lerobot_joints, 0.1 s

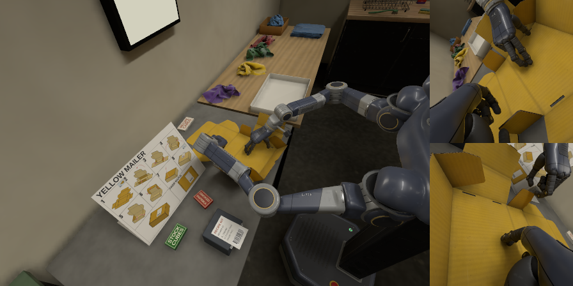R joints 30 77 -93 84 76 -47 1, 543 -14 14, 3 3 -100, 59 81 4, 96, tips 15 -15 121, 24 106 124, 7 107 125, -10 40 66, -21 39 60. L joints 25 82 -73 37 109 -76 -89, 670 162 81, 26 -4 -96, 1 100 -3, 14, tips 17 -27 106, 17 -67 108, 6 -43 74, -10 -40 66, -21 -39 59. Torso joints 478. Base. Camera 250 651 834, 46 -52 -72, -80 -59 -8
{"right_j1.pos": 30.4, "right_j2.pos": 77.0, "right_j3.pos": -92.5, "right_j4.pos": 84.0, "right_j5.pos": 76.4, "right_j6.pos": -46.8, "right_j7.pos": 0.7, "right_grip.pos": 100, "right_thumb_x.pos": 14.9, "right_thumb_y.pos": -15.4, "right_thumb_z.pos": 121.5, "right_index_x.pos": 23.9, "right_index_y.pos": 105.7, "right_index_z.pos": 124.3, "right_middle_x.pos": 6.6, "right_middle_y.pos": 106.6, "right_middle_z.pos": 125.2, "right_ring_x.pos": -9.9, "right_ring_y.pos": 40.4, "right_ring_z.pos": 66.1, "right_little_x.pos": -21.4, "right_little_y.pos": 39.1, "right_little_z.pos": 59.5, "left_j1.pos": 25.0, "left_j2.pos": 82.5, "left_j3.pos": -72.5, "left_j4.pos": 36.8, "left_j5.pos": 108.7, "left_j6.pos": -75.6, "left_j7.pos": -89.3, "left_grip.pos": 14, "left_thumb_x.pos": 17.1, "left_thumb_y.pos": -26.6, "left_thumb_z.pos": 106.4, "left_index_x.pos": 17.4, "left_index_y.pos": -67.4, "left_index_z.pos": 107.9, "left_middle_x.pos": 5.9, "left_middle_y.pos": -43.4, "left_middle_z.pos": 74.2, "left_ring_x.pos": -9.6, "left_ring_y.pos": -40.1, "left_ring_z.pos": 66.0, "left_little_x.pos": -21.3, "left_little_y.pos": -39.3, "left_little_z.pos": 59.4, "t1.pos": 478.1, "forward.pos": 0.0, "left.pos": 0.0, "turn_left.pos": 0.0}

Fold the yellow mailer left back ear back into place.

{"right_j1.pos": 30.4, "right_j2.pos": 75.5, "right_j3.pos": -93.6, "right_j4.pos": 82.9, "right_j5.pos": 76.4, "right_j6.pos": -46.1, "right_j7.pos": -0.6, "right_grip.pos": 96, "right_thumb_x.pos": 13.2, "right_thumb_y.pos": -7.8, "right_thumb_z.pos": 123.4, "right_index_x.pos": 23.9, "right_index_y.pos": 105.9, "right_index_z.pos": 124.3, "right_middle_x.pos": 7.1, "right_middle_y.pos": 96.6, "right_middle_z.pos": 127.3, "right_ring_x.pos": -9.9, "right_ring_y.pos": 40.3, "right_ring_z.pos": 65.6, "right_little_x.pos": -20.8, "right_little_y.pos": 38.6, "right_little_z.pos": 59.6, "left_j1.pos": 22.9, "left_j2.pos": 81.1, "left_j3.pos": -72.1, "left_j4.pos": 32.8, "left_j5.pos": 108.2, "left_j6.pos": -75.0, "left_j7.pos": -92.0, "left_grip.pos": 15, "left_thumb_x.pos": 17.1, "left_thumb_y.pos": -26.3, "left_thumb_z.pos": 106.6, "left_index_x.pos": 17.4, "left_index_y.pos": -67.4, "left_index_z.pos": 107.9, "left_middle_x.pos": 5.9, "left_middle_y.pos": -43.7, "left_middle_z.pos": 73.7, "left_ring_x.pos": -9.7, "left_ring_y.pos": -40.0, "left_ring_z.pos": 66.1, "left_little_x.pos": -21.0, "left_little_y.pos": -39.3, "left_little_z.pos": 59.9, "t1.pos": 477.1, "forward.pos": 0.0, "left.pos": 0.0, "turn_left.pos": 0.0}
